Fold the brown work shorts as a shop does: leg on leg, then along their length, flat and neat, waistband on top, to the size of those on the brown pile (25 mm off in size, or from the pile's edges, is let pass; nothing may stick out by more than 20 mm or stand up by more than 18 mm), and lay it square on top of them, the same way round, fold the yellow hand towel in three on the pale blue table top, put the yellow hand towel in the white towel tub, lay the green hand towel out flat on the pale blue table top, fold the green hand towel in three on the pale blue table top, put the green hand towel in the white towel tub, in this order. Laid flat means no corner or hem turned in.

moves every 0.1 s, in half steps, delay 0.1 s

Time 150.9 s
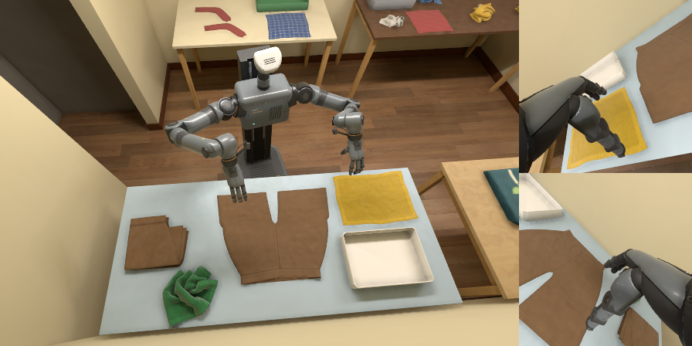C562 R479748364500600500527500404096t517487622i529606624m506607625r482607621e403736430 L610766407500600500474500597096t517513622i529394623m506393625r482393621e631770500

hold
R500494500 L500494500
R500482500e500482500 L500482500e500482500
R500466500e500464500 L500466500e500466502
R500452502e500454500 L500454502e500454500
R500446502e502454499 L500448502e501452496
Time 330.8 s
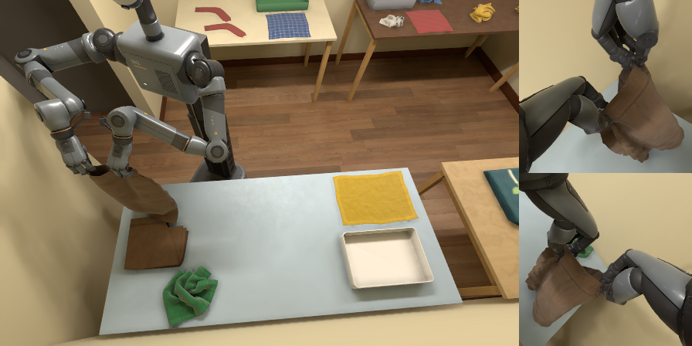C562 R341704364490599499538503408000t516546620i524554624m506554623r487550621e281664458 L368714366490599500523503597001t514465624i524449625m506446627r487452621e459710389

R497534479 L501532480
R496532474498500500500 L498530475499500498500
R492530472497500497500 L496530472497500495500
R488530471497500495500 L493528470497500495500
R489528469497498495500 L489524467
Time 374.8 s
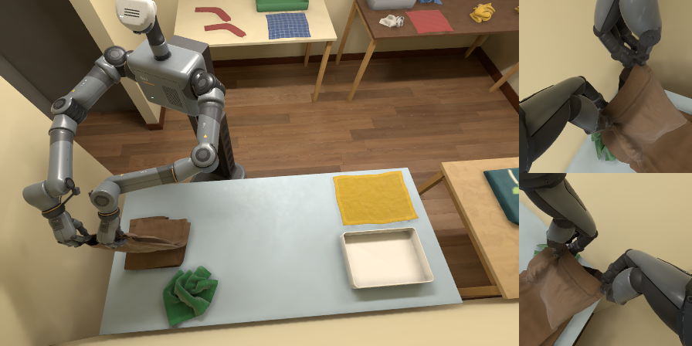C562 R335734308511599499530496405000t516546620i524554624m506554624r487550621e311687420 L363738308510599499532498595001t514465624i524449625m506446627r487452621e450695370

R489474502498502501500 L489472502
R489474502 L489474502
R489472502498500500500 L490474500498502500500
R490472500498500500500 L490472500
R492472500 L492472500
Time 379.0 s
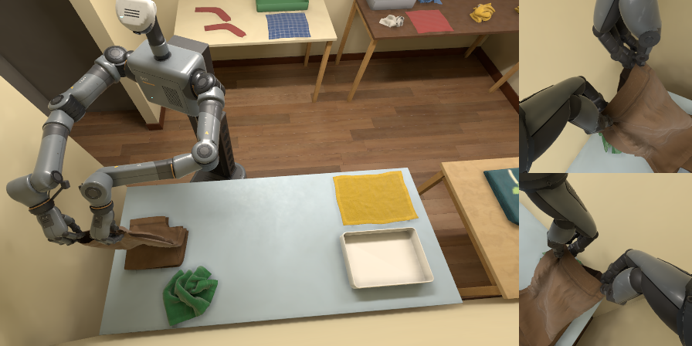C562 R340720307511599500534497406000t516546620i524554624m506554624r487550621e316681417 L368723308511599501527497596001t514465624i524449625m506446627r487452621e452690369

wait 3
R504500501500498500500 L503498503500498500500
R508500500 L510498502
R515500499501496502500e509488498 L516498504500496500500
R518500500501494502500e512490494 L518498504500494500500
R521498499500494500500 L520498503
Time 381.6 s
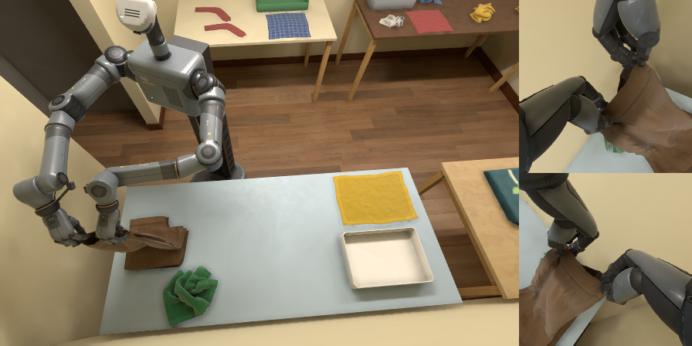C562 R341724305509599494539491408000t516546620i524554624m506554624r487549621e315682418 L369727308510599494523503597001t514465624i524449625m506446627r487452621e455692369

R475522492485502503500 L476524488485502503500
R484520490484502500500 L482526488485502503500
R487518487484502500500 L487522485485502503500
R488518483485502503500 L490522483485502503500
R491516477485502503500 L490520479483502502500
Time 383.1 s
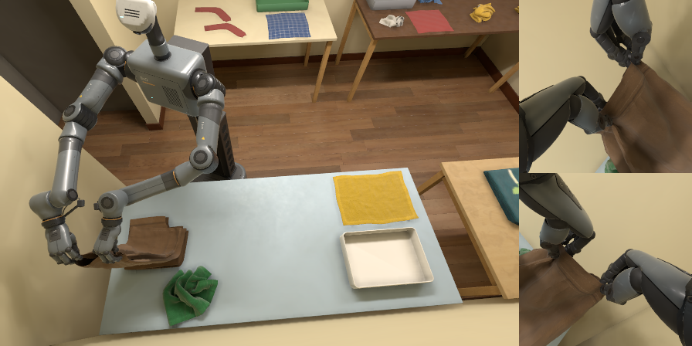C562 R335734289505593463538464415000t516546621i524554624m506554623r487549621e322692416 L362740292505593463524535590001t514465624i524449625m506445627r487452621e449701371

hold
hold
R500506500e500506500 L502506500e500502498
R500520500e500520500 L502520500e500516498
R500536500e500536500 L500536500e500534500
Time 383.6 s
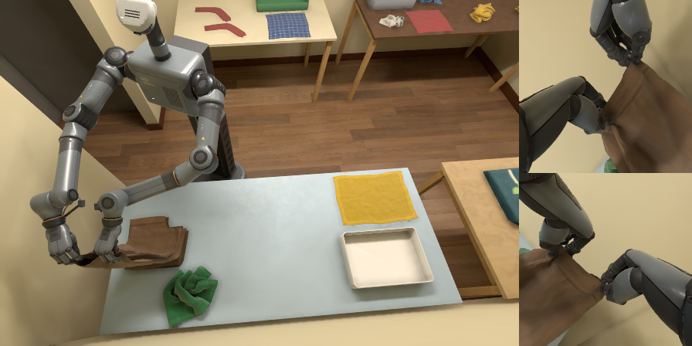C562 R335737289505593463538463415000t516546621i524554624m506554623r487549621e321694416 L362742292505593463524535591001t514465624i524449625m506445627r487452621e449702371

R500548500e502546500 L498548500e498544501
R498550500e502546500 L498550500e498546501
R498546500e500544500 L500546502e500544500
R501542502e500544500 L501542502e502544500
R501538502e500540500 L501536502e500540500
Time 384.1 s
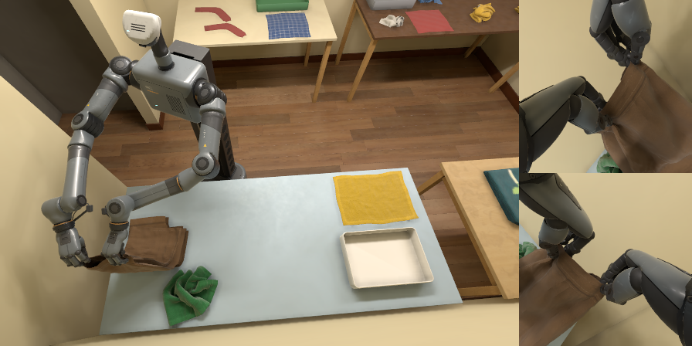C562 R334750289505593463538464415000t516546621i524554624m506554623r487549621e322706416 L362756292505593463524535591001t514465624i524449625m506445627r487452621e449714371

R502536500e500538500 L501536502e500538500
R500540500e500540500 L500540500e500540500
R500540500e498542501 L500540500e500542500
R500530500e494538501 L500530500e502538499
R500514502e494520501 L500514500
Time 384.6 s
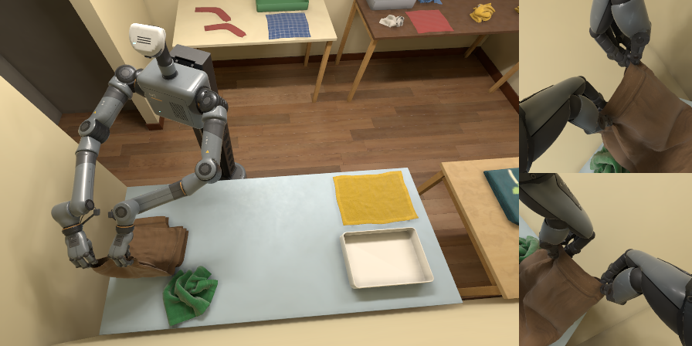C562 R335760289505593463538464415000t516546621i524554624m506554623r487549621e322717416 L362766291505593463524535591001t514465624i524449625m506445627r487452621e449725371

Re498506501
hold
L501500504
R500500500
hold
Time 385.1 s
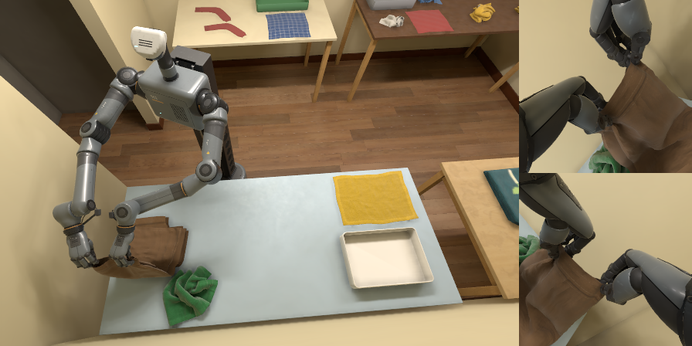C562 R335760289505593463538464415000t516546621i524554624m506554623r487549621e321718416 L362766292505593463524535590001t514465624i524449625m506445627r487452621e449726371

hold
hold
hold
hold
hold
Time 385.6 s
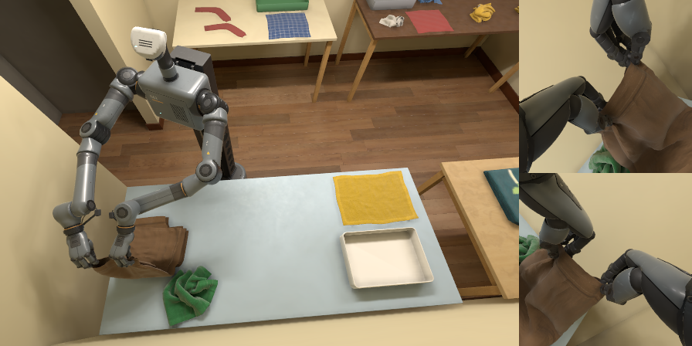C562 R335761289505593463538464415000t516546621i524554624m506554623r487549621e321718416 L362766292505593463524535591001t514465624i524449625m506445627r487452621e449726371

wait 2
R502496500 L502496500
R504490501 L504490501
R506482501 L508482502500498498500
R508476502502500499500 L510474502
R512470501503498497500 L512466503502498499500
R514464501503498497500 L516462504503498497500
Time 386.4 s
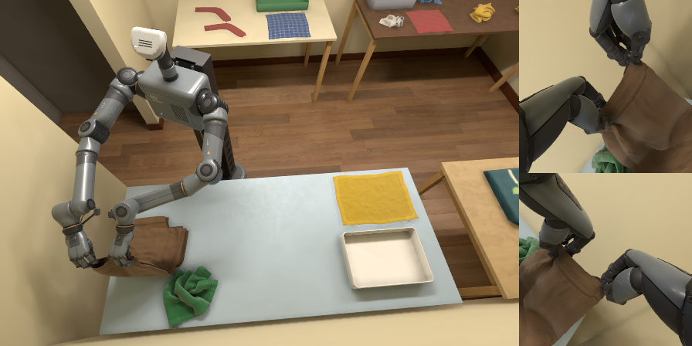C562 R336756289506593464538464415000t516546621i524554624m506554623r487549621e321715416 L364762292506593464524534591001t514465624i524449625m506445627r487452621e450724370

R516462502502498499500 L518458504503498497500
R516462502502498499500 L516458504503498497500
R516462502503498497500 L518456502501496496500
R516462502503498497500 L516458504503498497500
R516462502503498497500 L518460504505498497500
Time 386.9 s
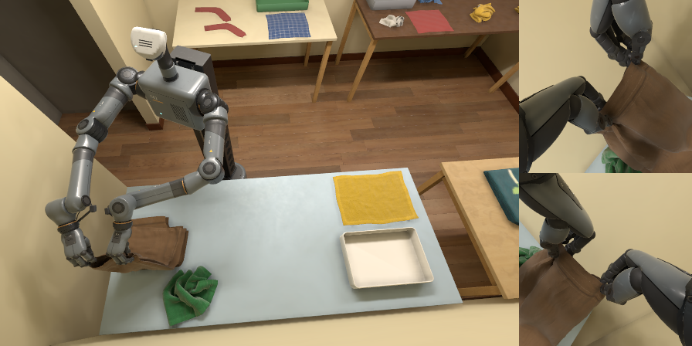C562 R340746289509594466539465414000t516546621i524554624m506554623r487549621e322711415 L368751293510593466523531592001t514465624i524449625m506445627r487452621e453719369

R518462502505498497500 L518458504505498497500e511476496
R518462502507498497500 L517458506505498497500e507476496
R518464504507498497500 L517460506507496497500e507476497
R516468504505498497500 L515464506507498497500
R512474503505498497500 L512470503505498497500
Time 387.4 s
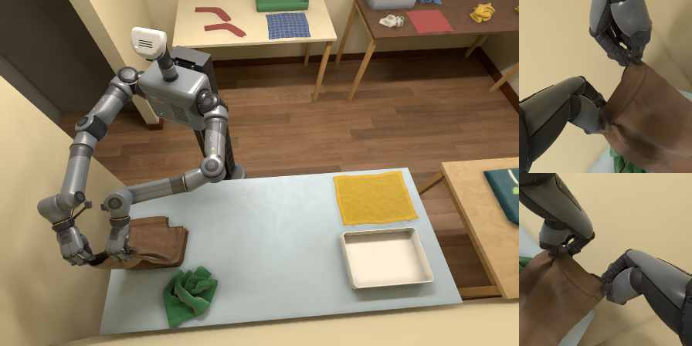C562 R345737290512595471539469413000t516546621i524554624m506554623r487549621e326705413 L373740294513595471521526594001t514465624i524449625m506445627r487452621e455713368

R508482502504498499500 L508480502504498499500
R506488501 L504488501
hold
L501496502
hold
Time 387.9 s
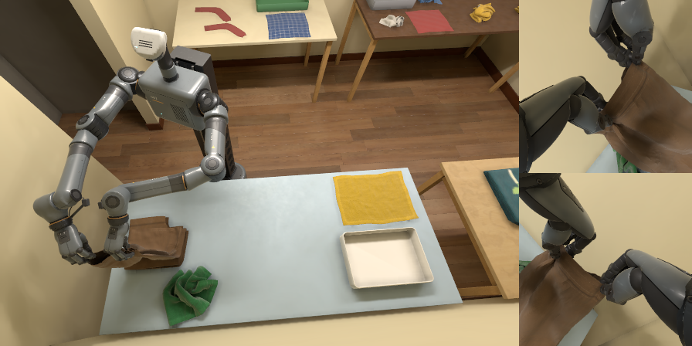C562 R347733290513596474540471413000t516546621i524554624m506554623r487549621e328703412 L375737294513596474521523595001t514465624i524449625m506445627r487452621e456712368

hold
hold
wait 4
R500502500 L498502500498500500500
R501506496499500498500 L499506496496500499500
R500514492494500499500 L500514492494502499500
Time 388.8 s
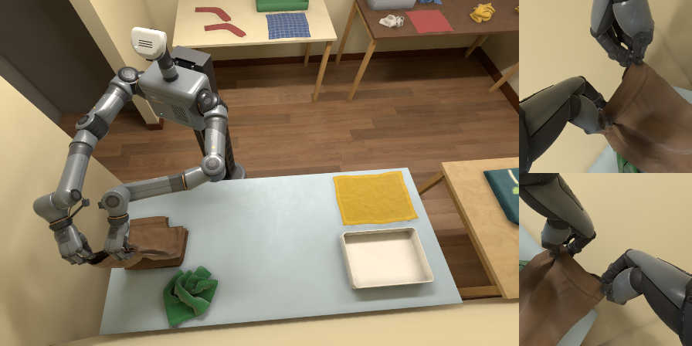C562 R347734290513596473540470413000t516546621i524554624m506554623r487549621e329703412 L374737294514595473521524595001t514465624i524449625m506445627r487452621e456712368

R497522487490502498500 L499522487490502498500
R495528487488502497500 L497530487488502497500
R496532489488500497500 L495534487488502497500
R496534491490500500500 L496536491490502500500
R496534493492502500500 L495536495492502500500
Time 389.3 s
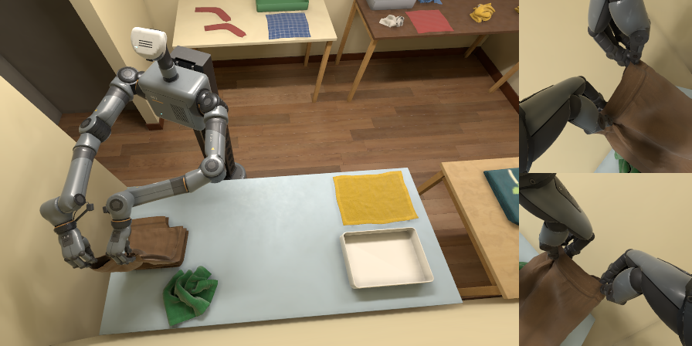C562 R346741287515593465539462416000t516546621i524554624m506554623r487549621e329709412 L374745290515592464523532592001t514465624i524449625m506445627r487452621e455717369

R497536497494502501500 L497536495
R496536499496502501500 L495536495496502501500
R492536498498502501500 L495536497495502503500e500512502
R492536498498502501500 L494538499
R492534498498502501500 L494534499498502501500
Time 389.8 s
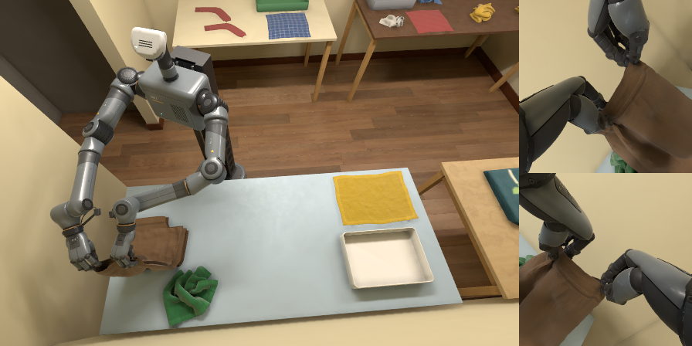C562 R344751285513591461538459417000t516546621i524554624m506554623r487549621e329714412 L372755289513591460523536590001t514465624i524449625m506445627r487452621e454721370

R494528499497500503500 L494530501498502501500
R496518501498500501500 L496520501
R496512501 L500512502
L500506502
hold
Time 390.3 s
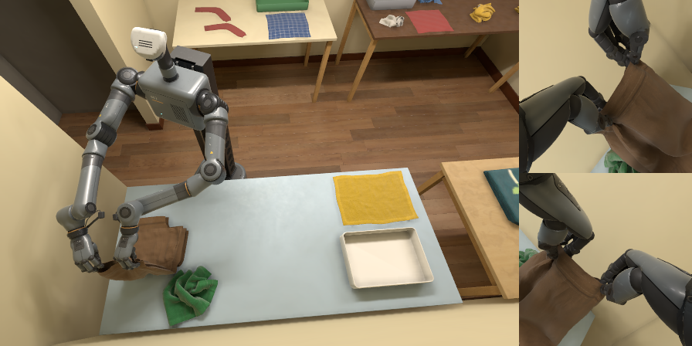C562 R343757285512591459538458417000t516546621i524554624m506554623r487549621e331716412 L371761288512590459524537590001t514465624i524449625m506445627r487452621e453724370

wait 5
L500498500
hold
hold
R499500504 L499500504
R499500506 L499500506498500501500
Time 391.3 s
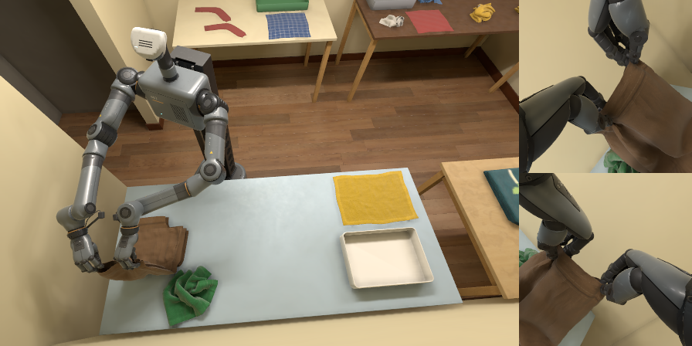C562 R343757285512591459538458417000t516546621i524554624m506554623r487549621e330716413 L371761288512591459524537590001t514465624i524449625m506445627r487452621e453724370

R496502509e466504513 L498502510
R496502516498500501500e455508518 L497502514e506500499
R493504521 L495504519500502500500
R494506527498502500500 L495504523
R493512531 L494512527500502502500
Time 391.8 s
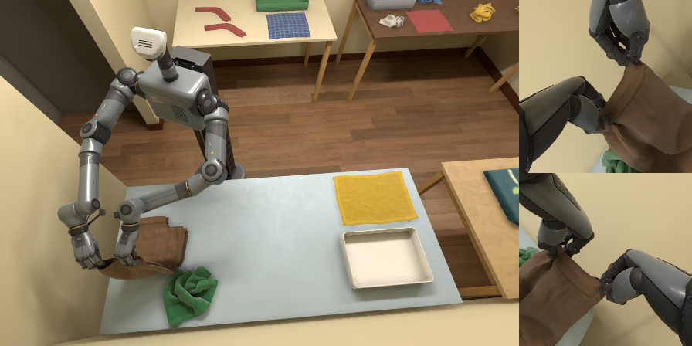C562 R342758289511590458537457418000t516546621i524554624m506554623r487549621e319719418 L370763293511590458524538589001t514465624i524449625m506445627r487452621e455725371

R492514535500500502500 L493512531
R491514539498500501500 L492516535498502501500
R490518543498502501500 L491518537
R489522547498502501500 L491520541498502501500
R491524547 L488522542496502501500
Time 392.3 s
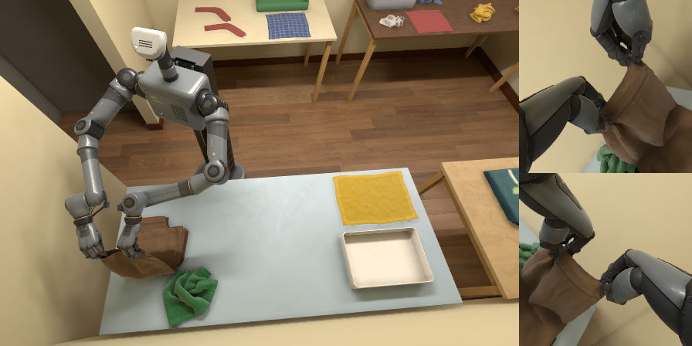C562 R339763300508590456537457418000t516546621i524554624m506554623r487549621e306726428 L367767302508590456525540588001t514465624i524449625m506445627r487452621e457729372

R492526545496502501500 L491526541496502501500
R492528543 L491530539
R492530543496500499500 L491532537498502501500e499512504
R492532543496500499500 L491534539496502501500
R492534543496502501500 L491534537496502501500
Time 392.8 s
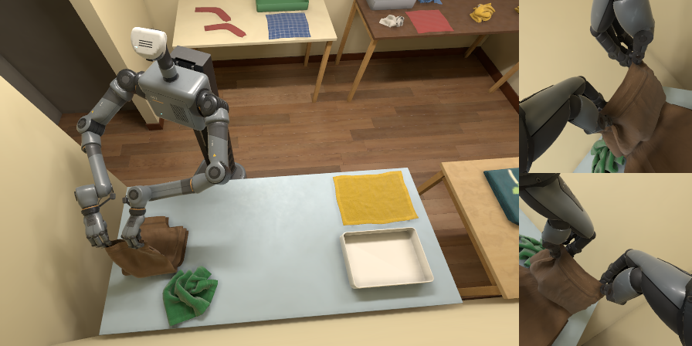C562 R337771312508588453536454419000t516546621i524554624m506554623r487549621e299736440 L365775312507588453525544586001t514465624i524449625m506445627r487452621e457733374

R492534541496502501500 L491534537496502501500
R494536542496500501500 L494534536496500501500
R495536540496500501500 L494534536496500501500
R493538539496500501500 L494536536496500501500
R493538537495500503500 L494538534495500503500
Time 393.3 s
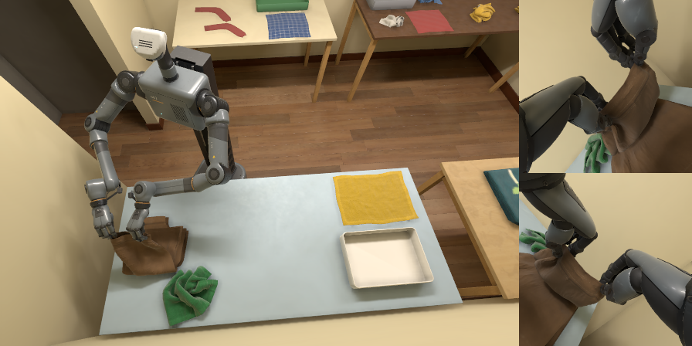C562 R335780323506586449536451421000t516546621i524554624m506554623r487549621e298747452 L363785322506586450525548584001t514465624i524449625m506445627r487452621e456740377

R495540538495500503500 L494538534495500503500e494518509
R496540536496500501500 L495538532494500501500
R496542536496500501500 L495536532494500501500
R494540536496500501500 L495538532496502501500
R496542536494500501500 L497538532496502501500
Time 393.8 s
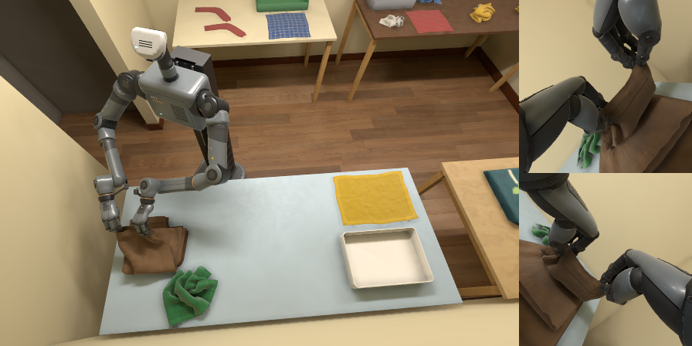C562 R333791333504584446537448423000t516546621i524554624m506554623r487549621e299756463 L361795331504584445525552582001t514464624i524449625m506445627r487452621e454746380

R496542534494500501500 L497538532494500501500
R497544532494500501500 L497540530494500501500
R495544530494500499500 L495540530494500501500e484518515
R495544530494500499500 L496540528494500499500e483516512
R496540528 L496536526496500499500e484518515
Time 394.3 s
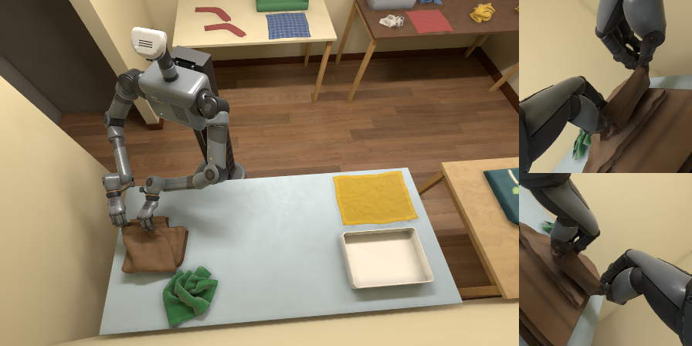C562 R332803342505581441537444426000t516546621i524554624m506554623r487549621e305764473 L360806338504580441524557579001t514464623i524449625m506445627r487452621e450752384

R498538524496500501500 L497534524496500499500e488518516
R497534522494500501500 L497530520496500499500e487514513
R498530518 L498526518496500499500
R499522514496500499500 L499520514
R497520512 L499518512498502501500
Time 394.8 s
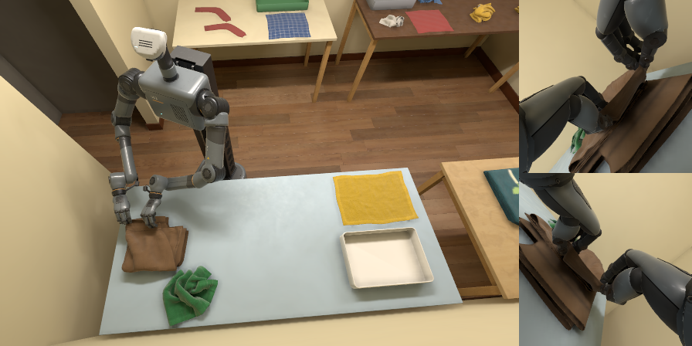C562 R332812347505578438537441428000t516546621i524554624m506554623r487549621e309768479 L359814343505578438525559577001t514464623i524449625m506445627r487452621e446756388

R498516508498500500500 L500514508
R501510506 L499510506498500500500
R499506504 L499506504
hold
hold
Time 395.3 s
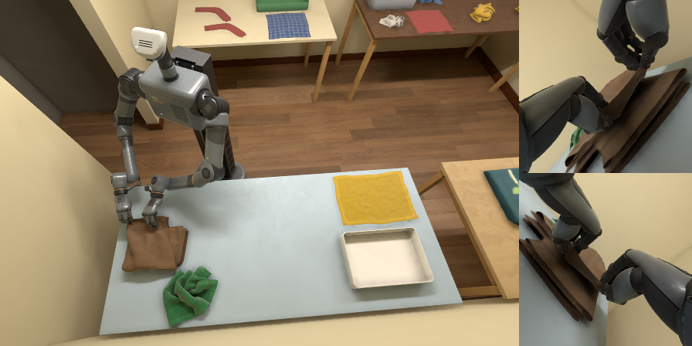C562 R331814349505578437537440429000t516545621i524554624m506554623r487549621e311769480 L359816345505577437525561576001t514464623i524449625m506445627r487452621e446757389

hold
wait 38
R501500502 L499500504
R501500504 L499500506
R499502506 L500500510
R498502510 L499500512
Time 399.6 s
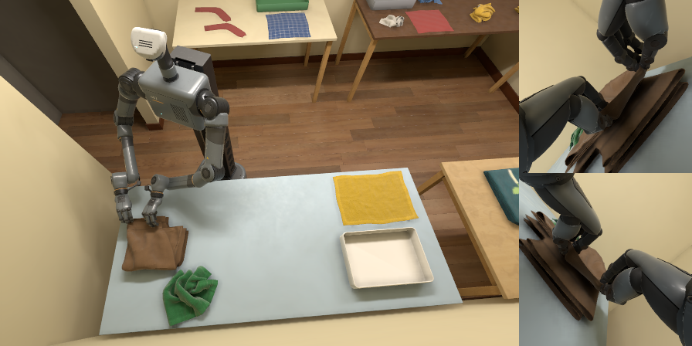C562 R331815349505578437537440429000t516545621i524554624m506554623r487549621e311769481 L359816346505577437525561576001t514464623i524449625m506445627r487452621e446757389

R499504512 L499500514
R499504512 L498500516
R500504510 L500500516
R500502510 L501500515
R500502510 L499500514
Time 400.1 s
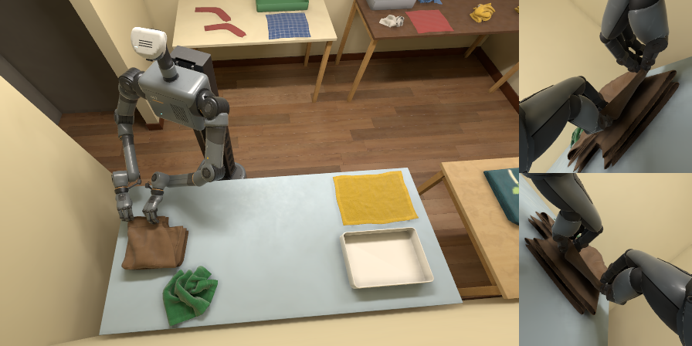C562 R331816352505578437537440429000t516545621i524554624m506554623r487549621e311769483 L359816350505577437525561576001t514464623i524449625m506445627r487452621e446758390

R500504510 L499500514
R500504508 L499500512
R499502506 L500498508
R500500502
L500500500
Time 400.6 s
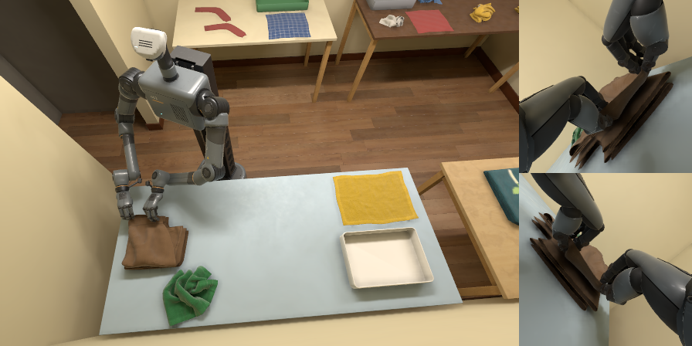C562 R331816354505578437537440429000t516545621i524554624m506554623r487549621e311769485 L359816352505577437525561576001t514464623i524449625m506445627r487452621e446759391

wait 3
Rt504521490i499484493m500493497r500501500 Lt507468486i498520491m500513493
Rt503510496i499491497m500497499r500504500 Lt505479493i499510495m500507495r500496500
Rt501496502i500500499m500501501r499507500 Lt503494499i500499499m500501497r499493500
Rt501492502i500503500m500503501r499507500 Lt503499500i501492501m500498498r499493500
Rt501491502i500503500m500503501 Li500496499m500500498r500495500
Rt501493502 Lt502499500i500498499m500500498
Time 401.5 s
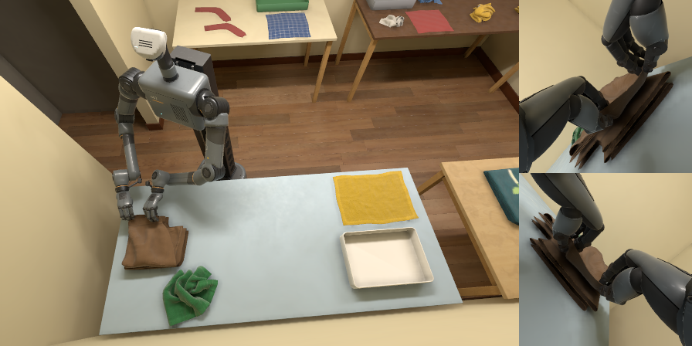C562 R331816354505578437537440429000t517540623i524556624m506556624r487556621e311769485 L359816352505577437525560576005t516464624i524443626m506442625r487445621e445759391

Rt500494501i500504501m500504501r500504500 Lt501502499i500496498m500497498r500495500
Rt500497500m500503500 L500498502
Lt501502499i500498500m500497499
Ri500501500 Lm500499501
Rt500496500i500504500m500504500r500504500 Lt499504501i500497501m500497502r500496500
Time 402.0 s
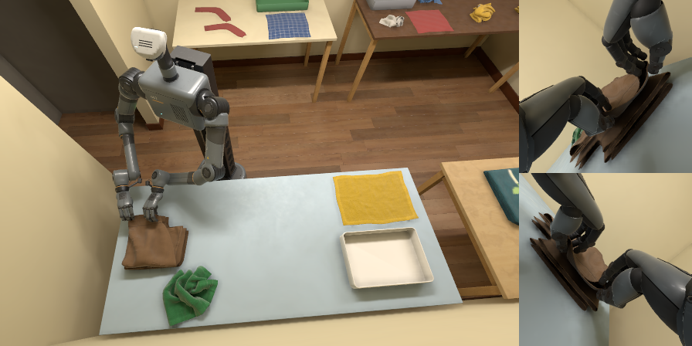C562 R331816354505578437537440429010t517533624i525560625m506560625r486560621e311769485 L359816352505577437525560576011t518467623i525439624m506439623r486440621e445759391

Lm500497501
R500498500t500497500 L501498502i500498500m500498500
Lt500501500
Rt500498500i500502500m500502500r500502500 Lt500502500i500498500m500498500r500498500
Rm500502500
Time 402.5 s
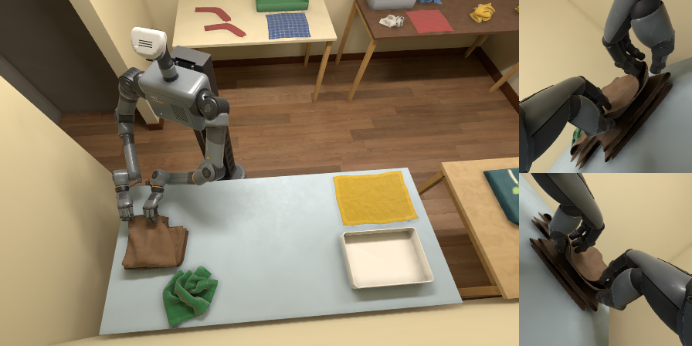C562 R331816354505578437537440429020t517529624i525565625m506565625r486565621e311769485 L359816353505577437525560576020t517472624i525435625m506435625r486435621e446759391

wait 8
L500500500
hold
hold
R501500504m500501500 L499500504
R499500512t500498500i500502500m500502500r500502500 L500500510t500502500i500498500m500498500r500498500
R499500520 L499500522
R498498528t500498500i500502500m500502500r500502500 L499498533e495502503
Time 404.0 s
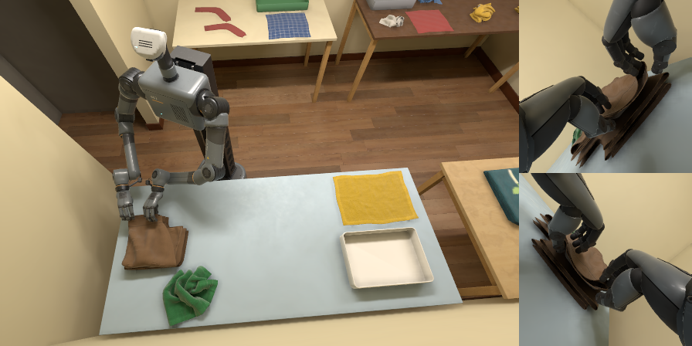C562 R331816356505578437537440429024t517527624i525567625m506567625r486567621e311769487 L359816355505577437525560576024t517473624i525433625m506433625r486433621e446760392

R497496538t500498500i500502500m500502500r500502500 L501496541t500502500i500498500m500498500r500498500
R496488542t500498500i500502500m500502500r500502500 L505492548
R498472536504500501500t500498500m500502500 L515480551t500502500i500498500m500498500r500498500
R498456524508500500500i500501500r500501500 L526468545502500499500
R499448506516502500500 L533462526513502499500
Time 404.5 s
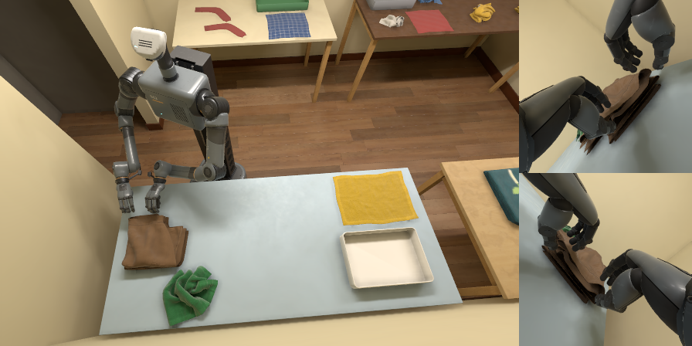C562 R330810366505580440537442427029t517524624i526569625m506569625r485570621e307766497 L362812367504578437525560576028t517475624i526431625m506430625r485430621e449761393

R500448490523502499500t500499500i500501500m500501500r500501500 L536456502521506499500t500501500e554472471
R501448480525502500500 L535452490525506498500e559464466
R498448475525504500500 L535448483525506498500t500501500i500499500m500499500r500499500e560464473
R497450470525504500500 L535446483525506498500e560462479
R497452470524502502500 L535446483525506498500e558458481
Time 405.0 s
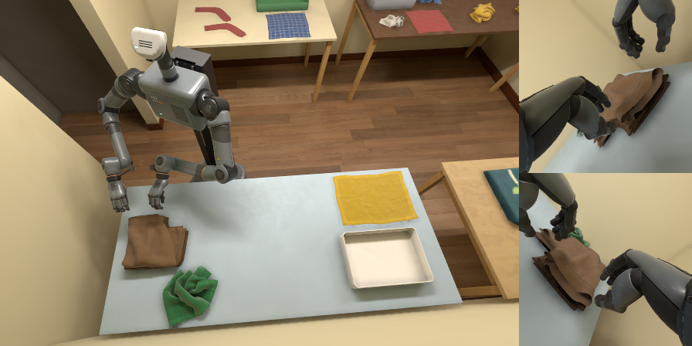C562 R329797361503591458534460415030t517524624i526570625m506570625r485571621e292752485 L371799366503590456531541586030t517476624i526430625m506430625r485429621e465752386

R497454469522502501500 L534452479525506498500
R498458465523504499500 L533456475523506497500
R499462459520504501500e485456433 L532458470521506499500
R499464452518504502500e493462431 L531460464518506500500
R497464444516506500500e505470425 L531464454518504502500
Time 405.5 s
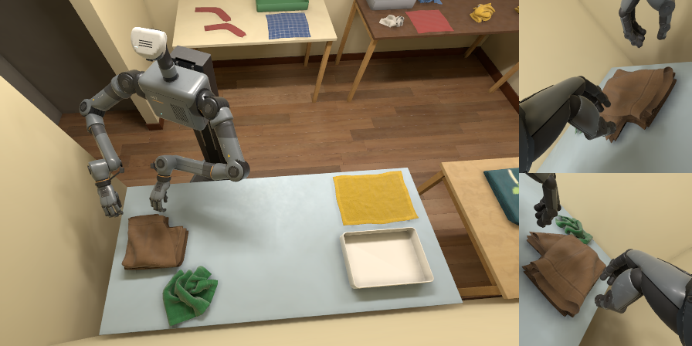C562 R329786351501597477532478408030t517524624i526570625m506570625r485571621e287739467 L380787360502597476537522590031t517477624i526429625m506429625r485429621e479740383

R498466438516506500500 L533466446520504503500
R499470434516504502500 L533468438518504500500
R500472430516504502500 L530468431518506500500
R499474434514504501500 L528472433516504502500
R499478440512504501500 L524478440514502501500
